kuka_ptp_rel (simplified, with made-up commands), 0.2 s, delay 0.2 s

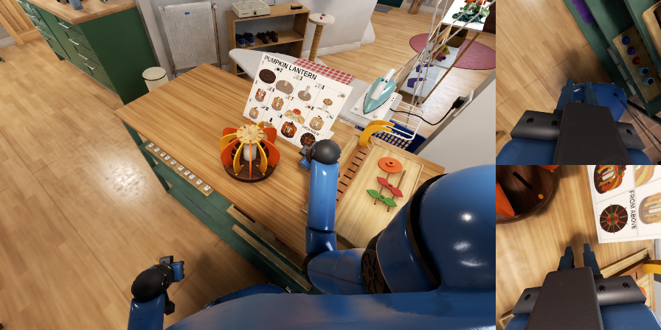R joints 22 5 123 1 -94 -58, 515 -388 932, 53 -19 -83, 46 -76 46, 22. L joints -10 -31 128 0 -74 0, 322 174 769, 37 -7 -93, -18 -98 0, 22. Torso joints 643. Base. Camera 100 -21 1561, 58 -18 -80, -30 -95 0

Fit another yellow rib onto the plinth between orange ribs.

R: PTP_REL {A1 4.63, A2 7.87, A3 -6.66, A4 1.29, A5 -5.22, A6 -3.60}
L: PTP_REL {A1 0.08, A2 -0.01, A3 0.00, A4 0.05, A5 0.01, A6 -0.08}
